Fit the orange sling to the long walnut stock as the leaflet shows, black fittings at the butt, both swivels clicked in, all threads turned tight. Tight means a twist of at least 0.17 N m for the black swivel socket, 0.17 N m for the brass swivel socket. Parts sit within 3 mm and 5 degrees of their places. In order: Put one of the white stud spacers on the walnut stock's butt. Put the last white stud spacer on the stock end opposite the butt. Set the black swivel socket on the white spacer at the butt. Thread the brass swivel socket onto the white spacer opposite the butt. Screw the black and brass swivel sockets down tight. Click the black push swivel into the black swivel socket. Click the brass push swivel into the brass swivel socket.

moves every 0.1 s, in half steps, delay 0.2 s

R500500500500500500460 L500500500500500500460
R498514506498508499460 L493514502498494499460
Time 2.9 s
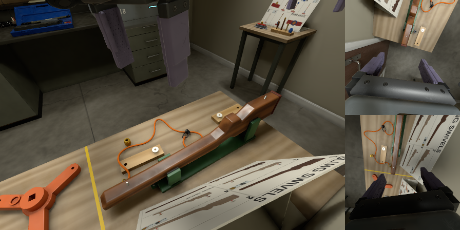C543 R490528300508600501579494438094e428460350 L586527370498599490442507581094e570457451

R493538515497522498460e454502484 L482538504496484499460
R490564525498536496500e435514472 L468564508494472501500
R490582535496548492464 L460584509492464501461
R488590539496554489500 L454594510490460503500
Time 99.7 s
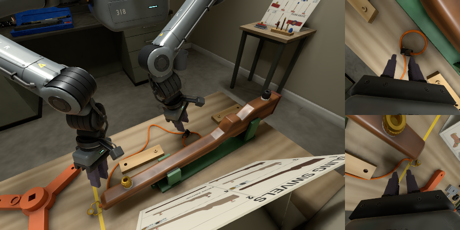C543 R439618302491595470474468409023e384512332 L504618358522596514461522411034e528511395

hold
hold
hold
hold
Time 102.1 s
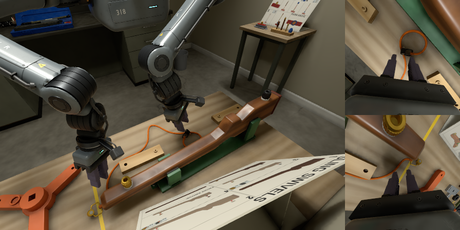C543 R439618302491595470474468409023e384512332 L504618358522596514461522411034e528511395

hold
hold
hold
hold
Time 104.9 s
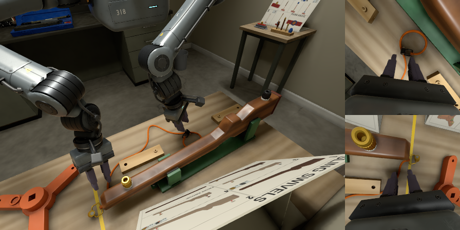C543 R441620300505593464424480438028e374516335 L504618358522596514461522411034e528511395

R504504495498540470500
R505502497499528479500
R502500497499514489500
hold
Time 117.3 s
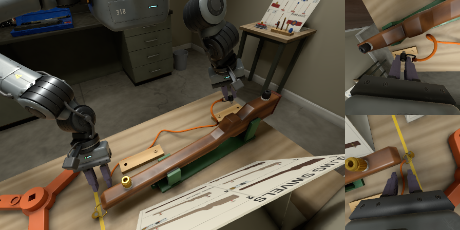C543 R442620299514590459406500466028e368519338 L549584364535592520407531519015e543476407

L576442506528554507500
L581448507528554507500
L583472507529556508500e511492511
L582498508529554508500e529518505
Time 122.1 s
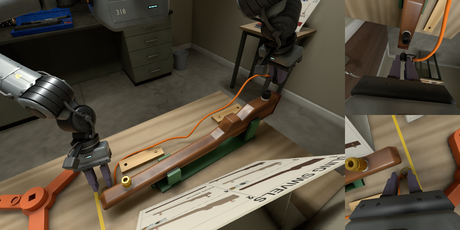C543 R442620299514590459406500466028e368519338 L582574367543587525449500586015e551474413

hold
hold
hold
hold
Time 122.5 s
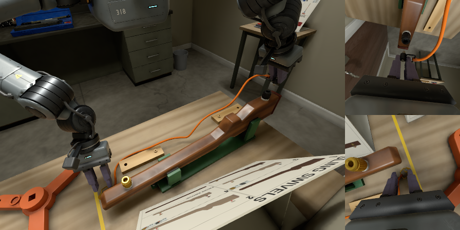C543 R442620299514590459406500466028e368519338 L582574367543587525449500586015e551474413

hold
hold
hold
hold
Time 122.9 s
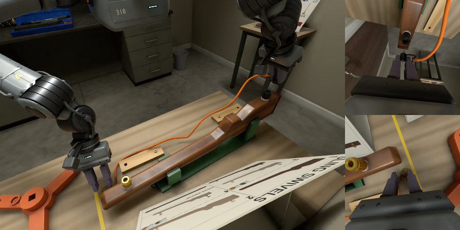C543 R442620299514590459406500466028e368519338 L582574367543587525449500586015e551474413

hold
hold
hold
hold
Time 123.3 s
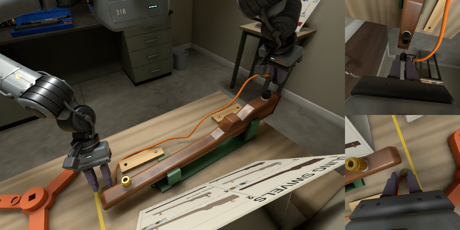C543 R442620299514590459406500466028e368519338 L582574367543587525449500586015e551474413

hold
hold
hold
hold
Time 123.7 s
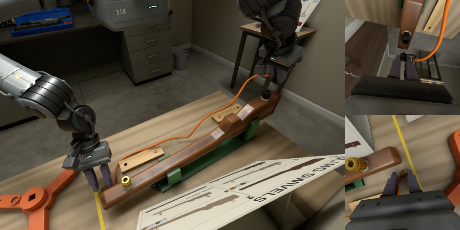C543 R442620299514590459406500466028e368519338 L582574367543587525449500586015e551474413

hold
hold
hold
hold
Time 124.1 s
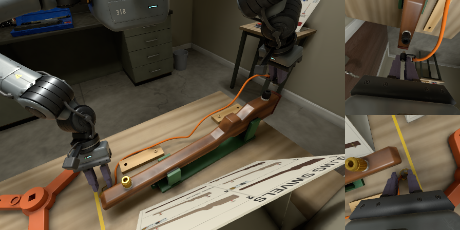C543 R442620299514590459406500466028e368519338 L582574367543587525449500586015e551474413

hold
hold
R504500511503508500500
R510500523503516500500
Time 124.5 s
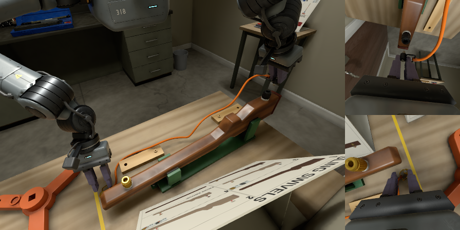C543 R442620299514590459406500466028e368519338 L582574367543587525449500586015e551474413

R517500531500522500500
R517500536502526501500
R515500532502524501500
R511500521500518500500
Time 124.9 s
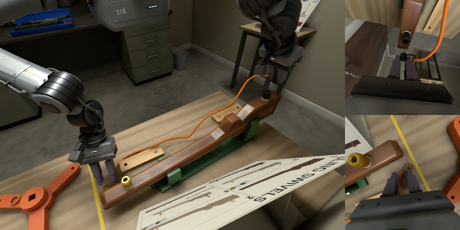C543 R445620306508591459402500482028e374520336 L582574367543587525449500586015e551474413

R504500511
hold
hold
R500500500
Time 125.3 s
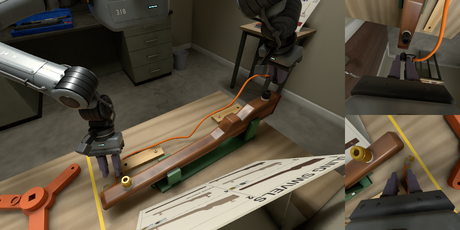C543 R446620309505591459401500490028e377521335 L582574367543587525449500586015e551474413

hold
hold
hold
hold
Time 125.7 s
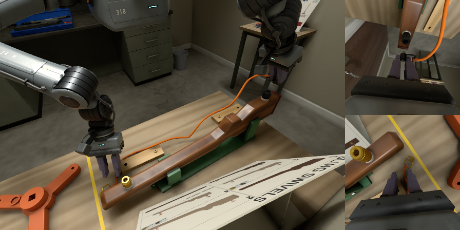C543 R446620309505591459401500490028e377521335 L582574367543587525449500586015e551474413

hold
hold
hold
hold
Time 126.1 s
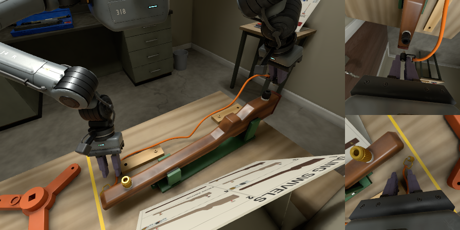C543 R446620309505591459401500490028e377521335 L582574367543587525449500586015e551474413

hold
hold
hold
hold
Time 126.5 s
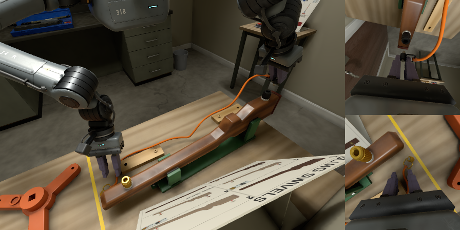C543 R446620309505591459401500490028e377521335 L582574367543587525449500586015e551474413

hold
hold
hold
hold
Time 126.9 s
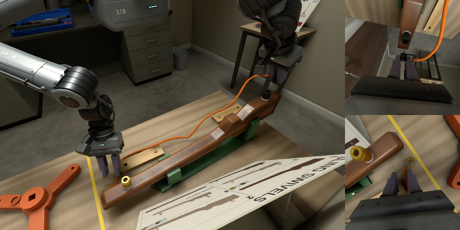C543 R446620309505591459401500490028e377521335 L582574367543587525449500586015e551474413

hold
hold
hold
hold
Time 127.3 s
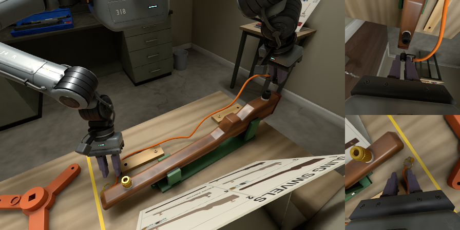C543 R446620309505591459401500490028e377521335 L582574367543587525449500586015e551474413

hold
hold
hold
hold
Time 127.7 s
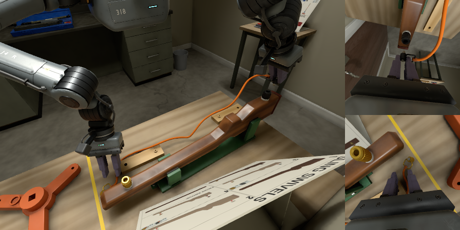C543 R446620309505591459401500490028e377521335 L582574367543587525449500586015e551474413

hold
hold
hold
hold
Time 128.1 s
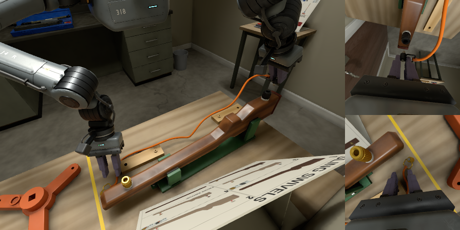C543 R446620309505591459401500490028e377521335 L582574367543587525449500586015e551474413

hold
hold
hold
hold
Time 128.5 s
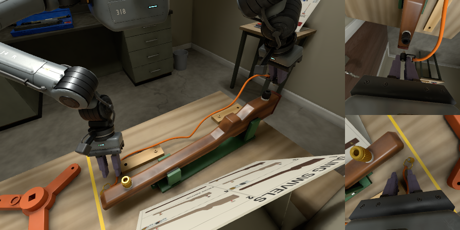C543 R446620309505591459401500490028e377521335 L582574367543587525449500586015e551474413

hold
hold
R500504497500508500500
R498506496500518500500
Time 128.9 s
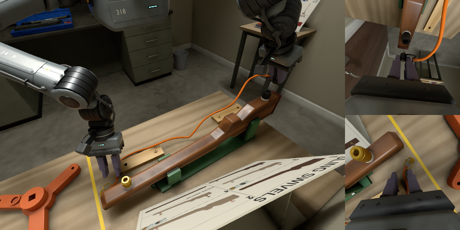C543 R446620309505591459401500490028e377521335 L582574367543587525449500586015e551474413

R499510494500524500500
R497512490502530501500
R497512490500532500500
R498512493499530502500
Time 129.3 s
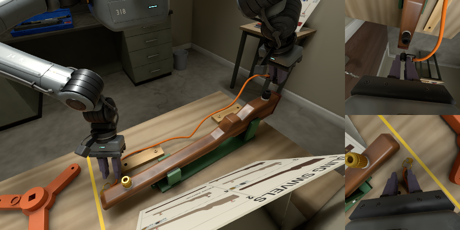C543 R446622307497591459400500508028e382523334 L582574367543587525449500586015e551474413

R497512495499522502500
R498512493500514500500
R498516493500506500500
R499520494e506504499
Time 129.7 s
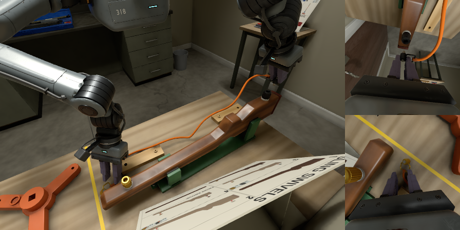C543 R445625305490591460403500525028e388526333 L582574367543587525449500586015e551474413

R498522496e510504500
R499520494
R500514497
hold
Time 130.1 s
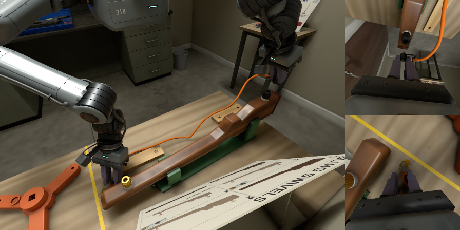C543 R445629305489591460403500525028e389527333 L582574367543587525449500586015e551474413

hold
R500500500500500500472
hold
hold
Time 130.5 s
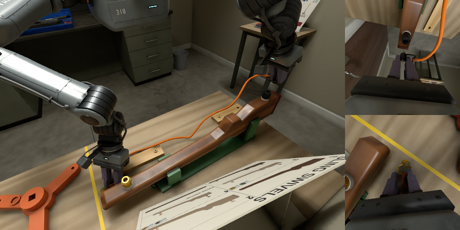C543 R445630304489591460403500525028e389527333 L582574367543587525449500586015e551474413

hold
hold
hold
hold
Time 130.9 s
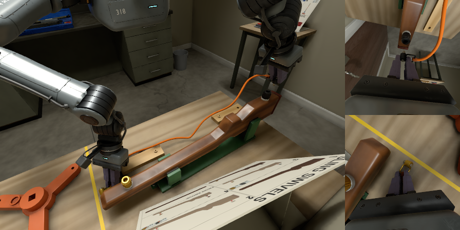C543 R445629304489591459403500525006e389527333 L582574367543587525449500586015e551474413

hold
R493502512501496498500
R486498522501490498500
R479498530503488500500
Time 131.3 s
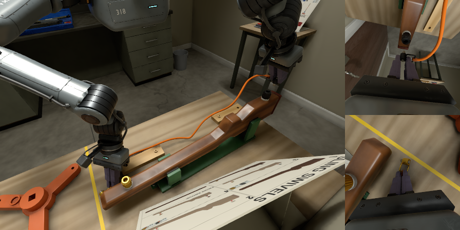C543 R445629305490590458403500524006e389527333 L582574367543587525449500586015e551474413

R480502532503486500500
R481500528501486498500
R479500527500488500500
R481500528500488500500
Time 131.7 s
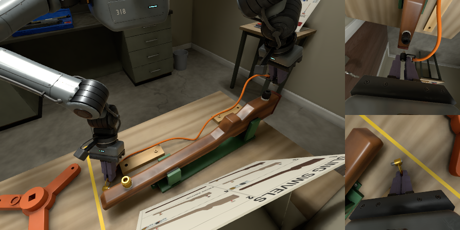C543 R441629310494591459401500515006e383526334 L582574367543587525449500586015e551474413

R485502529500486500500
R487504526500488500500
R490504523500490500500
R494504523500492500500
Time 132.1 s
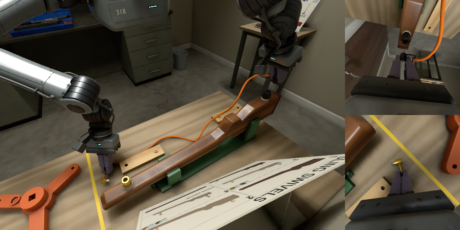C543 R436629317498591458400500505006e374525337 L582574367543587525449500586015e551474413

R497506520500492500500
R499506512
hold
R500502503
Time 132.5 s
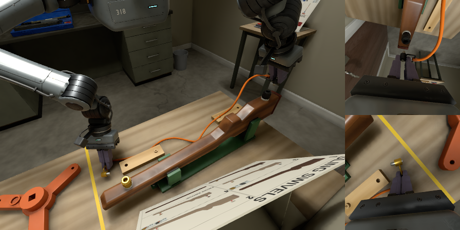C543 R436630321501591458400500499006e372526338 L582574367543587525449500586015e551474413

hold
R499502502502500501518
hold
hold
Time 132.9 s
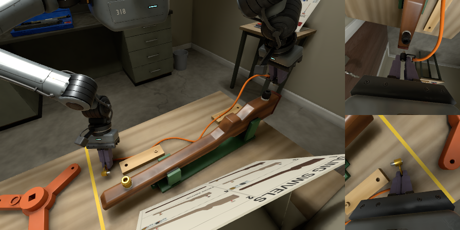C543 R436630321500591458400500499006e372526338 L582574367543587525449500586015e551474413

hold
hold
hold
hold
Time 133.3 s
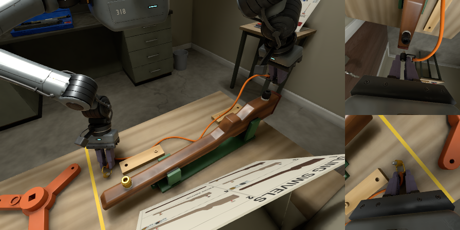C543 R435630321500591458400500499024e372526338 L582574367543587525449500586015e551474413

hold
hold
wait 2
R500488500500500500512
R500474497500500497500
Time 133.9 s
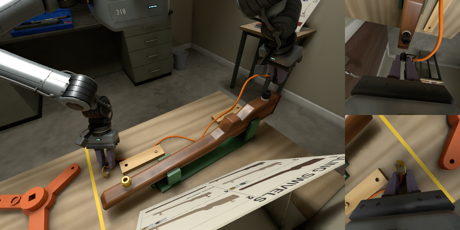C543 R435630321500591458400500499024e372526338 L582574367543587525449500586015e551474413

R499466489502498491500
R496468476504496488500
R491482465503496487500
R490498461501496488500
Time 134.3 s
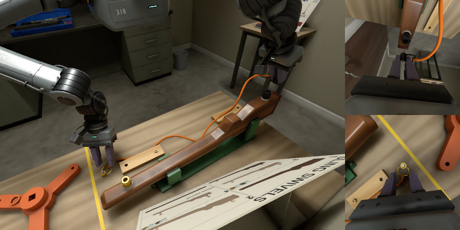C543 R435623318506591460400505498036e365522340 L582574367543587525449500586015e551474413

R493502474
hold
R501500498
hold
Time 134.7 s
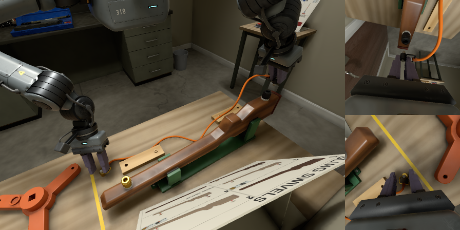C543 R434623313511591461401510496036e360521343 L582574367543587525449500586015e551474413

hold
hold
hold
hold
